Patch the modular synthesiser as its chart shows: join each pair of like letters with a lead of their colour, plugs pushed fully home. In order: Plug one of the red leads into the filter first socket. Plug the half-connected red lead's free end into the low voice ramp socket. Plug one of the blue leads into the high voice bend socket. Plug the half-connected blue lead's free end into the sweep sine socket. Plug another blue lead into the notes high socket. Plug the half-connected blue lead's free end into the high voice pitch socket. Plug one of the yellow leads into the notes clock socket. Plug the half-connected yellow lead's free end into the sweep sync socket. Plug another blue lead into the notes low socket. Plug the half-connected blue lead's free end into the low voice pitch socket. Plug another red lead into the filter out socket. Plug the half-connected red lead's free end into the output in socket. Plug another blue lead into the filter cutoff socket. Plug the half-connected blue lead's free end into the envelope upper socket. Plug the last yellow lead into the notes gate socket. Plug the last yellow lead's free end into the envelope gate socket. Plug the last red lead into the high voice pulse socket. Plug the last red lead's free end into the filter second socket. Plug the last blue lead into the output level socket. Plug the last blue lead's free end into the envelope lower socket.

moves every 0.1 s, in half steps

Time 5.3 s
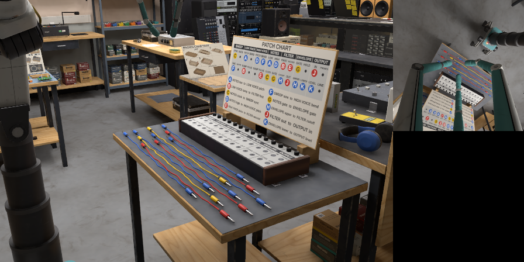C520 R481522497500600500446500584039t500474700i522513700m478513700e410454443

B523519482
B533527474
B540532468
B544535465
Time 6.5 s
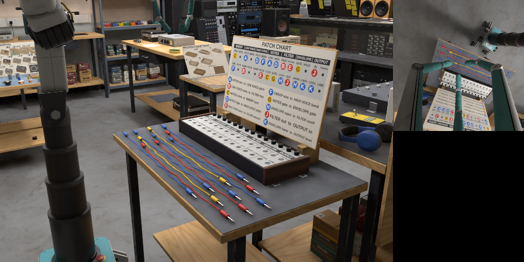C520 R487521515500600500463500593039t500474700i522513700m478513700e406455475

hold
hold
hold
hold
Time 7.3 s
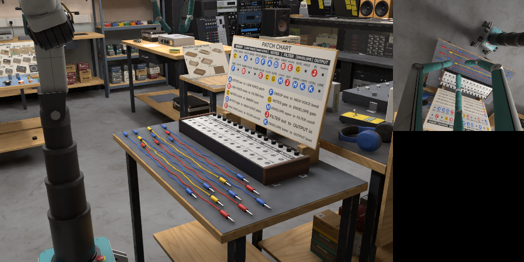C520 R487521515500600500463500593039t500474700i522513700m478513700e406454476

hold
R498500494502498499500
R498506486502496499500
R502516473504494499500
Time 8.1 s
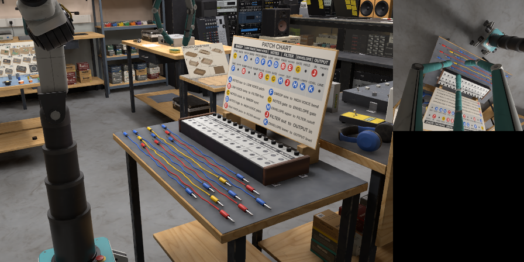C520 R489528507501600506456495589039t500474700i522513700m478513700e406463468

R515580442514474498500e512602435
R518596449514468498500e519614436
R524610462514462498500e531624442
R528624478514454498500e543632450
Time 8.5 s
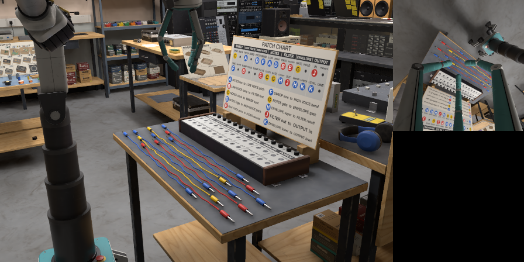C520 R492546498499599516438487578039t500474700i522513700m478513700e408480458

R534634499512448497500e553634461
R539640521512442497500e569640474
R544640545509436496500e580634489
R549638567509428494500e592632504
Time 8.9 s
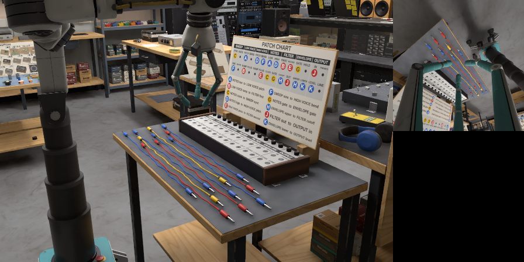C520 R499569501494597523416483551039t500474700i522513700m478513700e418503452

R552632587505424491500e603618519
R555618605503418490500
R554604618497416488500
R555590626495414487500e619570564
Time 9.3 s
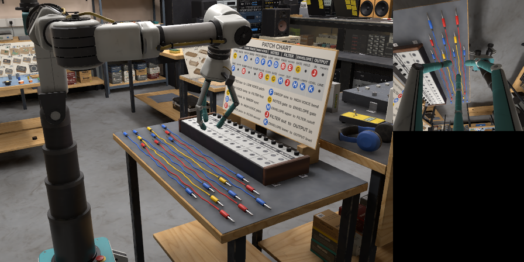C520 R508590518488597520401487506039t500474700i522513700m478513700e437522458

R554572629491414484500e617548576
R556554628488414481500e610524581
R554538623484416481500e604510585
R553524615482418481500e596496588
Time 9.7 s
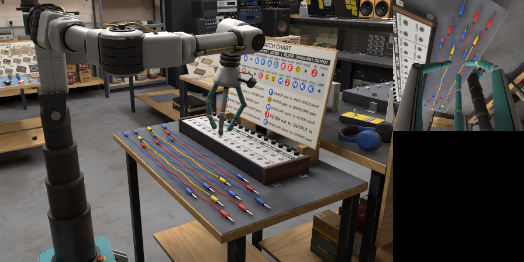C520 R518600538490599508409494459039t500474700i522513700m478513700e456529471

R550510603479424480500e585488587
R547500591477430481500e576482586
R543492580477438481500e565474580
R540486568478446483500e552470570
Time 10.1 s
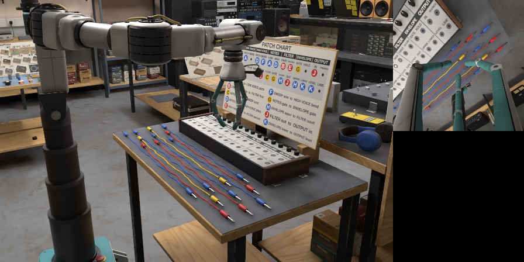C520 R527601552500600493432495427039t500474700i522513700m478513700e470526486

R536482557480454487500e543470563
R529480546482462488500e531476550
R521482535485470491500e524480538
R514486524490478491500e513482523
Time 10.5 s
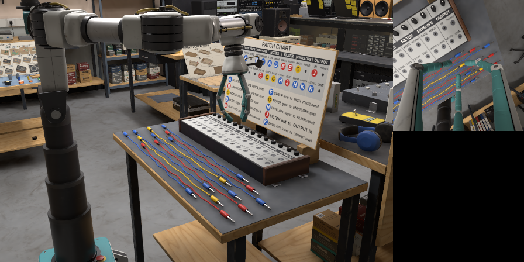C520 R533598559509598484449490415039t500474700i522513700m478513700e477521496

R507492512e507490512
hold
R499496503
hold
hold
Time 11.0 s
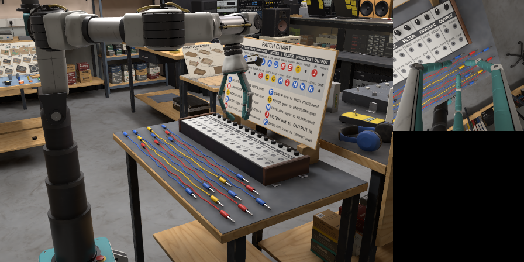C520 R534597560511598483452490413039t500474700i522513700m478513700e478519498

hold
hold
R498508479491500495500t500503500i498499500m502499500
R502524456484500492500t500506500i495497500m505497500
R502548436474498484500
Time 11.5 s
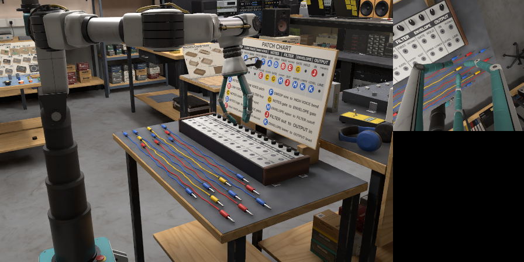C520 R535600555514596477452487413031t500478700i519511700m481511700e477520497

R503570432471498482500t500504499i495497499m505497499
R502588435468498479500t500514496i483490494m517490494
R500598442466498479500t500501500i499500500m501500500
R498604447463498478500
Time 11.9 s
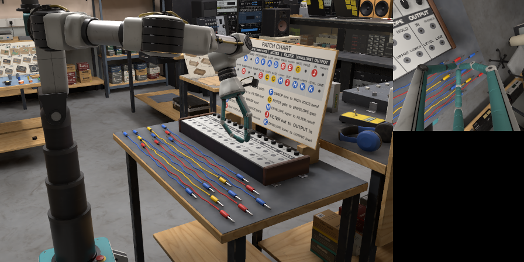C520 R536614543525588460451476416013t500485698i511506698m489506698e477524496

R500608452465498477500
R499608460468498479500
R497604467471498482500
R497590477479498485500
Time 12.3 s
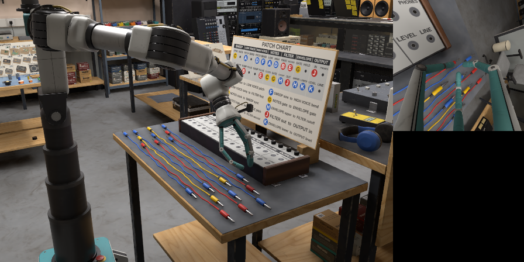C520 R537632535534576445448467421024t500481699i516509699m484510699e480532503

R498572486
R497544493
R497520497497500499500
hold
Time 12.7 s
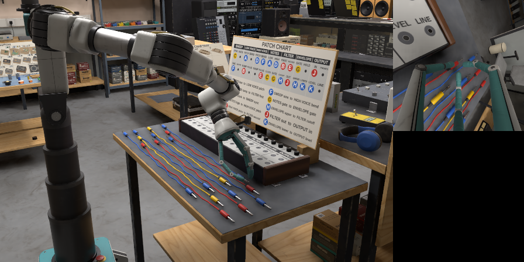C520 R538639533537573442447465422024t500481699i516509699m484510699e481537506

R498498501
hold
hold
R501510493500496500500
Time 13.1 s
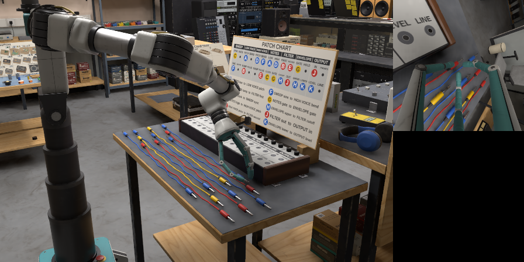C520 R538639533537573442447465422024t500481699i516509699m484510699e481537507

R506522489500492500500
R507532486500492500500
R504532490502494499500
R503524497
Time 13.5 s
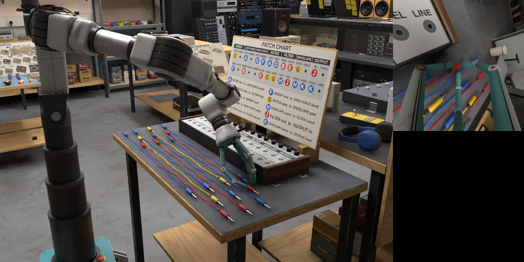C520 R539645531539573444451465420024t500481699i516509699m484510699e480539506

R503514501
R503510503
R501510504
R499508503
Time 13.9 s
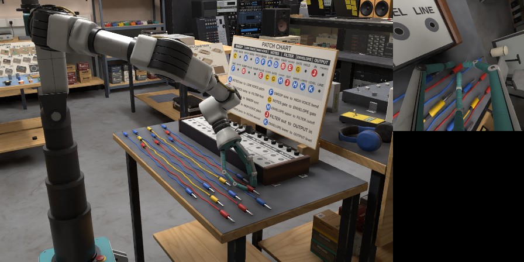C520 R540647532539573444451465420024t500482699i516509699m485511699e480540507

R496508501t500502500i498498500m501497500
R495508498t500504500i496497500m503496500
R492508497
Rt500503501i496498500m502495501
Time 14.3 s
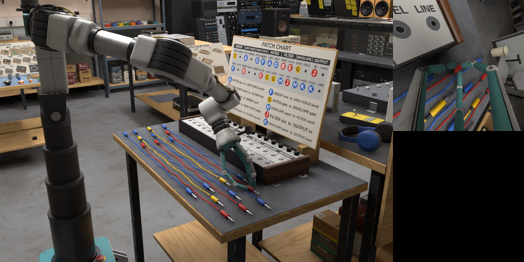C520 R540647532539573444451466420015t500487699i512507699m489510699e480541507

Rt500503501i496498500m501495501
Rt500498501i496498500m498497501
Ri496498500
Rt500502499i498499499m501495499
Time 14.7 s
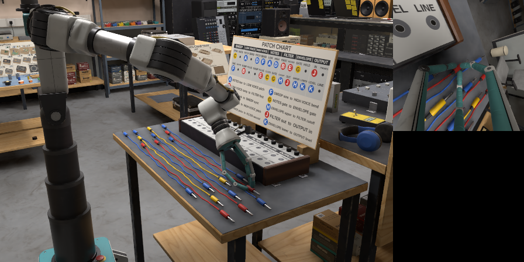C520 R539647532539573444451466420012t500487699i510505700m490510700e480541507

Rt500505499i494497498m505494498
hold
hold
R497500497
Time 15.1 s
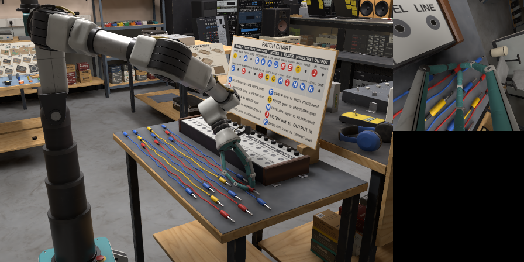C520 R539647532539573444451466420011t500489699i510505699m491510699e480541507

R497496497
R497492497
R497488497
R497488499
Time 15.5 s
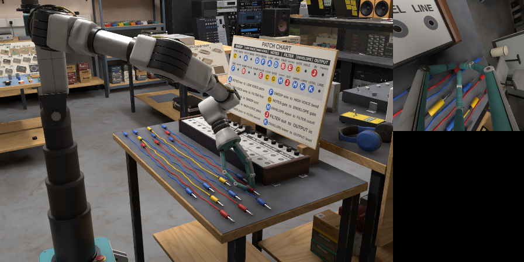C520 R539647531539573444451466420009t500488700i507504699m490509699e480540506

hold
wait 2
R496496501
hold
R493484505
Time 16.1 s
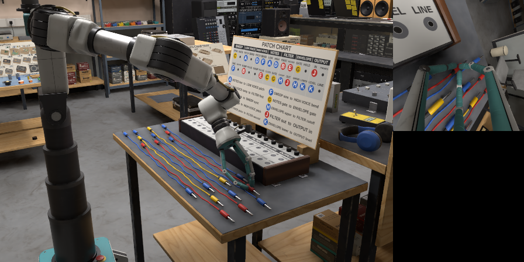C520 R539646531539573444451466420009t500488700i506504699m490509699e480540506

R490462513e500478496
R485436521506500504500
R479412528516500508500
R474404532528502517500
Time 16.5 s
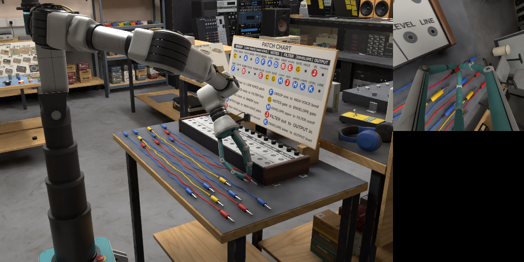C520 R537636535537577448452469418009t500488700i506504699m490509699e479535503

R475400534536502520500
R475404540540504525500t500505499m505494498
R477410544543504526500t500506498i496498498m506493497
R475416549543502526500
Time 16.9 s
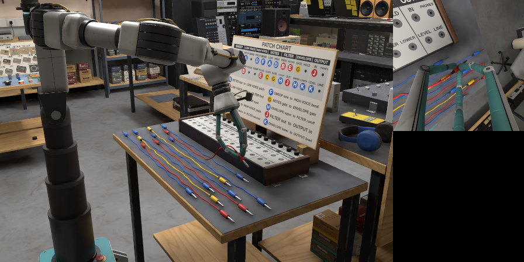C520 R532622543525591467454482413008t500489700i506503698m490509699e475527493

R474422554545502525500
R475430562545502525500m507493497
R478438567543504526500
R483448576543504526500i498499500m505494498
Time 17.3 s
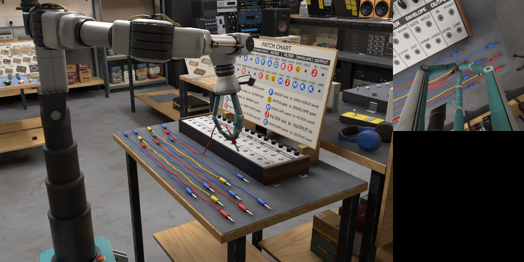C520 R527611554510599491454497411008t500489699i506503698m490509699e471525488

R489458580543504526500t500504499i499499500
R498468585545502525500
R508474585545502525500e512516519
R520480587545504525500
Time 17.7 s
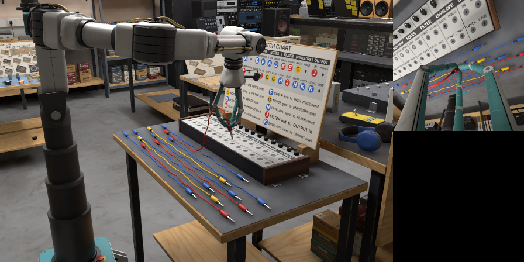C520 R527606570495599516452512413008t500488700i506503698m490509700e473527490

R530486585545504525500
R538492584545504525500
R547496580544504523500t500506498i497499499m506494497
R553502578544504523500m507493497
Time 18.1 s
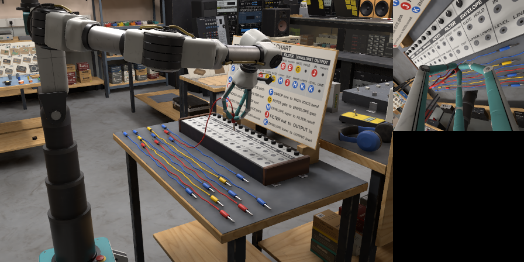C520 R533604585482590540447525419008t500489700i506503698m490509700e477532497

R557508578543504521500
R557524576537504517500
R553548571526502511500
R538566558
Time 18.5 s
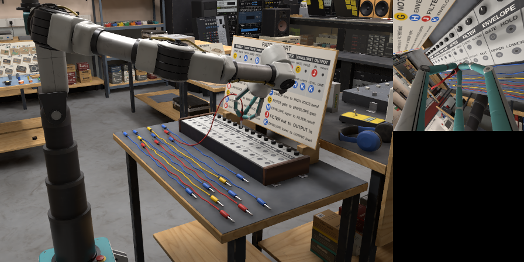C520 R542609599473578557443535426008t500489699i506503698m490509700e482542513

R521574537505502502500
R507562517
Rt500505499i499500500m505494498
R498514501
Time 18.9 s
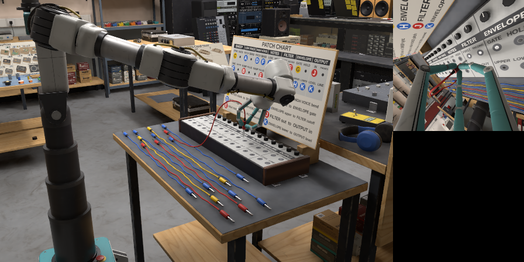C520 R545618602473577558442535427008t500489700i506503699m490509700e483548522

hold
hold
hold
hold
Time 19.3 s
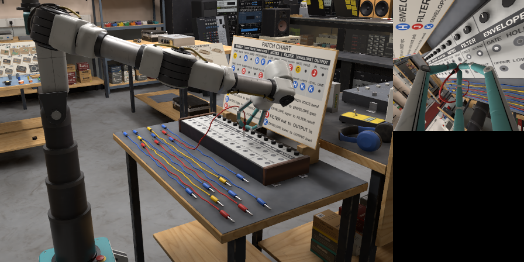C520 R545619602473577558442536427008t500489700i506504699m490509700e483548522

hold
R494496500
hold
hold
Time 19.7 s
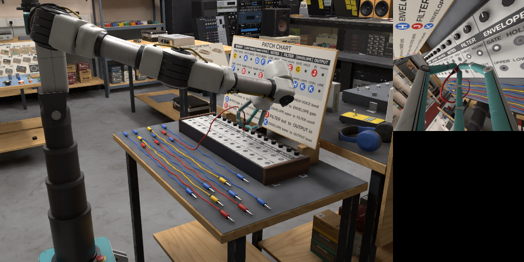C520 R544619602473577558442536427008t500489700i506504699m490509700e483548522

hold
hold
R499506503
R503516503
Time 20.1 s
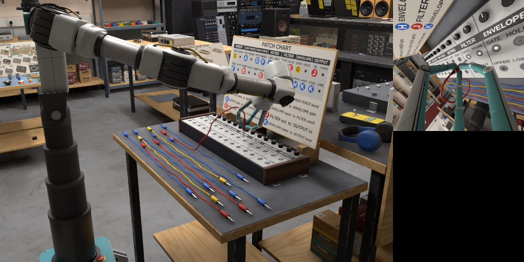C520 R545620602473577558442536427008t500489700i506504699m490509700e483548522

R501520504
R501516504
R497512503
R496510501
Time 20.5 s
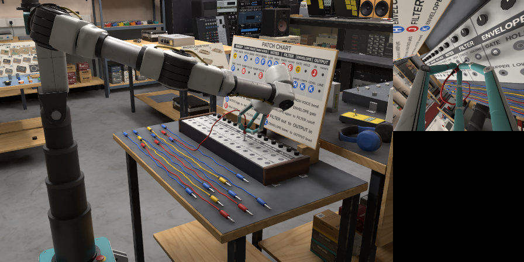C520 R545623602473577558442536427008t500489700i506504699m490509700e483550525

R496508500
hold
hold
hold
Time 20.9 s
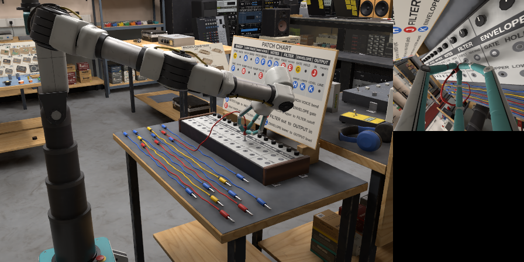C520 R545624602473577558442536427009t500489700i506504699m490509700e483550525

R496500501
R496504501t500503498m504495498
Rt500501500i499500500m501498500
Rt500499500i501500500m499500500
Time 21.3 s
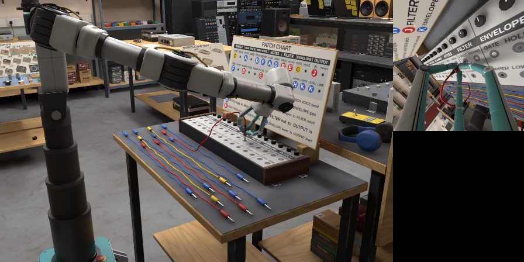C520 R546625602473577558442536427009t500488700i506504699m489509700e483551525

Rt500499500i501501500m499501500
Rt500498500i502501500m498501500
Rt500498500i503502500m498501500
Rt500495500i507504500m495502500
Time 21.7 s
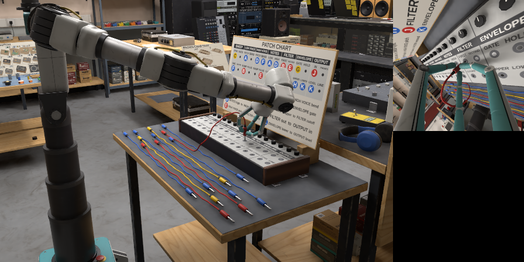C520 R545625602473577558442536427014t500486700i508505699m488511700e483551525

Rt500492500i510506501m492502500
hold
hold
Ri502501500m500499499
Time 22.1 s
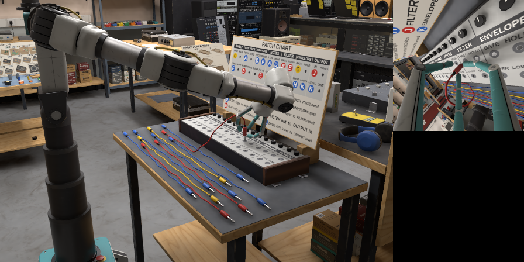C520 R545625602473577558442536427031t500478700i518510700m480513700e483551525

hold
hold
R494496502497500497500m500499500
R493496503491500495500
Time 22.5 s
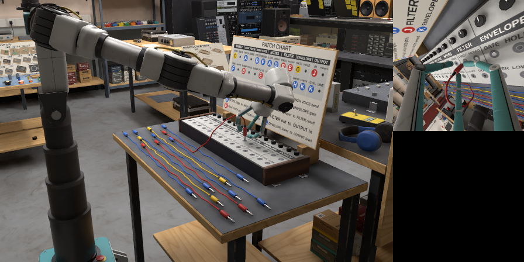C520 R545625602474578557442535426031t500478700i519511699m481511699e483551525

R491492506481500490500
R492490507473500487500
R491486510465500484500
R488486513461498483500
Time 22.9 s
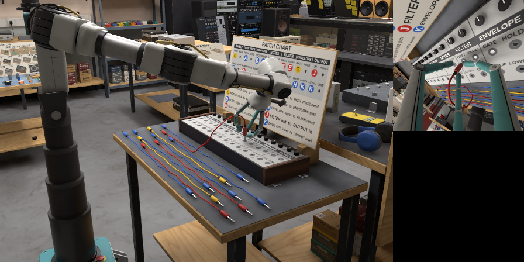C520 R545625602480587545445527421031t500478700i519511699m481511699e484546523

R488480513458500482500
R488478513458500482500
R488474513458500482500
R487474512460500482500
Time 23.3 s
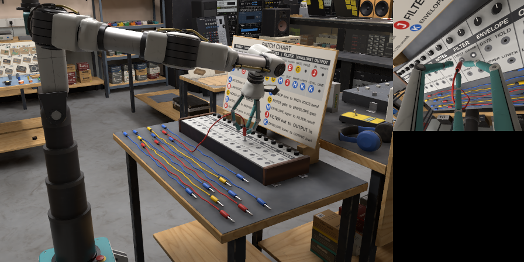C520 R544622603489597523447513416031t500478700i519511699m481511699e487537526

R489474511463500483500e512448540
R489478511465500484500t500503500i498499500m502499500
R491480510471500488500t500505499i496498499m504498499
R492484507478500489500t500505498i494497498m505497498
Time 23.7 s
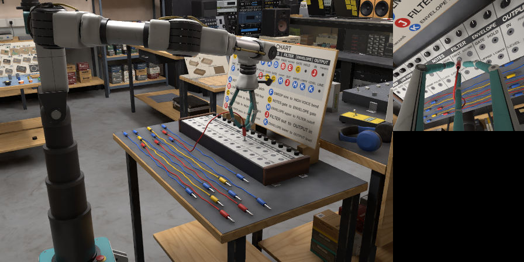C520 R543619603498600504448502415024t500482699i516509699m484509699e488529533

R495490504486500493500t500502500i499499500m501500500
R496494501t500498501i502501501
hold
hold
hold
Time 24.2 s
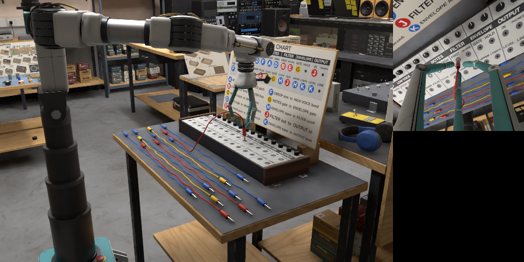C520 R543619603500600500448500415025t500481700i517510699m484510699e489527535

R492496501t500504500i498499500m501499501
R488496503t500506500i496498500m503498501
Rt500506500m504497500
Rt500506500i496498500m505497500
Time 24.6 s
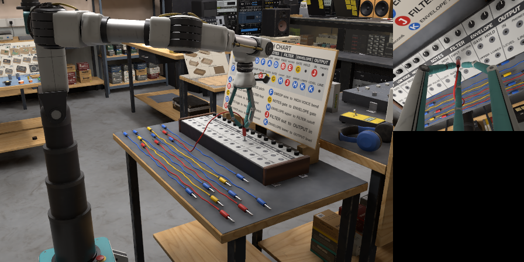C520 R542619603500600500448500415015t500487700i513508699m488507700e489527534

R501498502t500506500i496497500m505497500
R506500500t500506500i496497500m504497500
R504510500t500501500i496497500m505497500
R502520499i496498500m505497500
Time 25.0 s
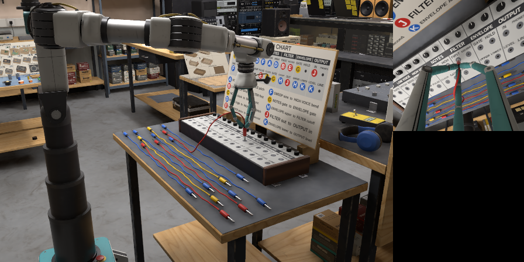C520 R543619603500600500448500415005t500492700i509505700m492504700e489527535

R498530501t500502500i499500500m501499500
R498536501t500507498i494497498m506497497
R496540501t500510497i491495496m509495496
R497540499i490495496
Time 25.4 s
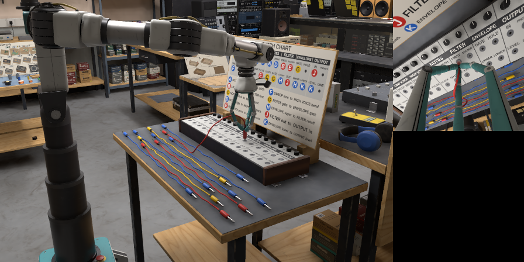C520 R544623604500600500448500415004t500493700i508505699m494504699e489529536

R497536497t500509497
R497528497
hold
R495516498
